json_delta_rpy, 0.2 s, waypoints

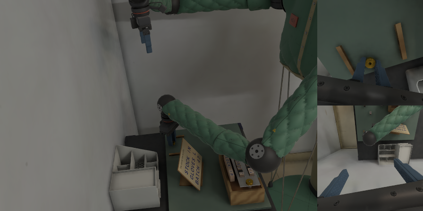R 746 -132 528, 0 0 -100, 0 100 0, 110. L 697 -124 33, 0 0 -100, 71 71 0, 22. Camera 904 1076 961, -12 -85 -51, -97 21 -13

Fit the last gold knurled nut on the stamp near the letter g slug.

{"right": {"position": {"x": 0.2, "y": 0.2, "z": 0.1}, "rotation": {"roll": 0.0, "pitch": 0.0, "yaw": 0.1}}, "left": {"position": {"x": -17.3, "y": 14.3, "z": 20.0}, "rotation": {"roll": 0.1, "pitch": 0.1, "yaw": 5.5}, "grip": 0.12}}
